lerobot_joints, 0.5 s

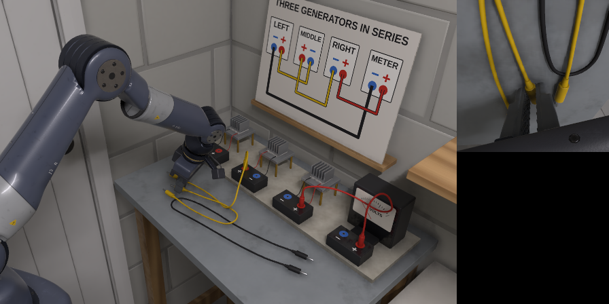R joints 25 57 69 24 63 -121, 563 -151 15, 5 37 -93, -99 13 0, 11. Torso joints 526. Camera -298 -570 760, 79 26 -56, 32 -95 0
{"j1.pos": 25.5, "j2.pos": 57.2, "j3.pos": 68.8, "j4.pos": 23.7, "j5.pos": 63.2, "j6.pos": -120.7, "grip.pos": 10, "t1.pos": 526.3}

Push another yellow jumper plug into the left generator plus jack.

{"j1.pos": 24.7, "j2.pos": 48.0, "j3.pos": 75.5, "j4.pos": 22.5, "j5.pos": 62.8, "j6.pos": -120.0, "grip.pos": 0, "t1.pos": 526.3}
